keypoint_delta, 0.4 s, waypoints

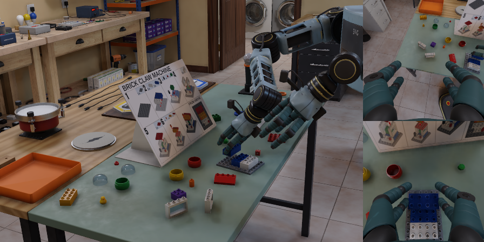R 137 601 1399, -48 80 37, 61 0 79, 43, tips 19 -30 131, 19 30 131, -19 37 132, -19 -37 132. L 203 411 1026, -67 72 19, 27 0 96, 85, tips 19 50 131, 19 -51 131, -19 -50 131, -19 50 131. Base. Camera 669, -1 35 94, 100 4 0

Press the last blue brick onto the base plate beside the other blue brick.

R500502501497500496502501503t500500500i500500500m500455484r500545484 L500500499502500506497500498t500500500i500500500m500500500r500500500 B500500500
